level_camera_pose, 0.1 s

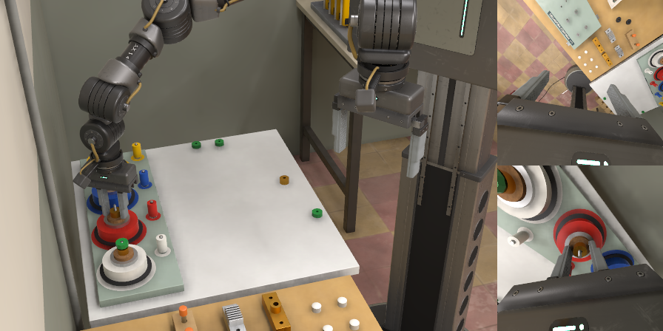R -323 957 1299, 0 100 0, -96 0 28, 33. L 173 573 903, 0 100 0, -80 0 60, 110. Base. Camera 1041, -1 54 84, 100 3 0
R419739575500600500404500528033 L543643476500600500420500560110 B500500500

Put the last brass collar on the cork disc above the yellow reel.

R419734575500600500404500528040
